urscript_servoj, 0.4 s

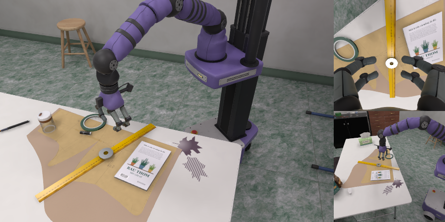R joints -23 57 3 56 -3 66 -81, 657 272 117, 2 0 -100, -29 96 0, 49, tips 19 -33 131, 18 32 131, -18 33 131, -18 -33 131. Torso joints 495. Camera 811 1015 773, -34 -70 -63, -89 45 -1
servoj([-0.4068, 1.0003, 0.0497, 0.9730, -0.0528, 1.1450, -1.4095])
rq_move(155)
set_thumb([0.019, -0.033, 0.131])
set_index([0.018, 0.032, 0.131])
set_middle([-0.018, 0.033, 0.131])
set_ring([-0.018, -0.033, 0.131])
set_torso([0.495])

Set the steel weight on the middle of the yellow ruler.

servoj([-0.4020, 0.9381, 0.0545, 1.0441, -0.0520, 1.1618, -1.4083])
set_middle([-0.018, 0.033, 0.132])
set_ring([-0.018, -0.033, 0.132])
